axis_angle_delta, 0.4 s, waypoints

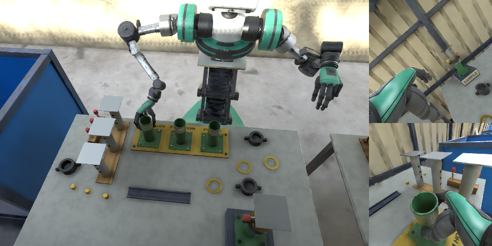R 503 -353 115, 61 25 -75, 38 -93 0, 53, tips 15 13 124, 23 81 125, 6 80 125, -10 43 56, -22 41 51. L 484 368 394, 48 -4 -88, -87 9 -48, 78, tips 15 0 125, 23 -94 126, 6 -94 126, -10 -40 66, -22 -39 60. Base. Camera 1138 -53 1074, -58 -9 -81, -14 99 -1

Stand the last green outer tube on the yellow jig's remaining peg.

right position: -0.1 0.1 -0.2; rotation: -0.04 0.88 -0.47 0.1; gripper: 5.3; thumb: 0.0 -0.1 0.0; index: 0.0 0.1 0.0; middle: 0.0 0.1 0.0; ring: 0.0 0.0 0.0; little: 0.0 0.0 0.0
left position: 0.0 0.0 0.0; gripper: 7.8; thumb: 0.0 0.1 0.0; index: 0.0 0.0 0.0; middle: 0.0 0.0 0.0; ring: 0.0 0.0 -0.1; little: 0.0 0.0 0.0
base: 0.0 0.0 0.0
